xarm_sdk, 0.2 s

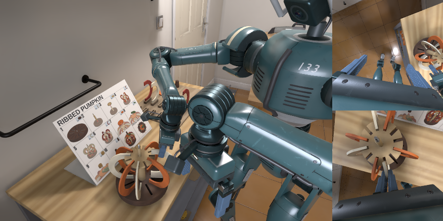R 424 -174 167, 18 -11 -98, -50 -86 0, 6. L 477 110 327, 0 0 -100, 0 -100 0, 110. Base. Camera 686 334 719, -41 -73 -54, -87 49 -1
right.set_servo_cartesian([424.4, -174.4, 166.8, 179.9, -12.3, -30.2])
right.set_gripper_position(43)
left.set_servo_cartesian([476.7, 109.5, 326.7, 180.0, 0.0, 0.0])
left.set_gripper_position(850)
base.move(0.0, 0.0, 0.0)

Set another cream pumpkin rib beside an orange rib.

right.set_servo_cartesian([424.4, -174.5, 163.8, 180.0, -12.3, -30.2])
right.set_gripper_position(0)
base.move(-0.1, -0.1, 0.0)
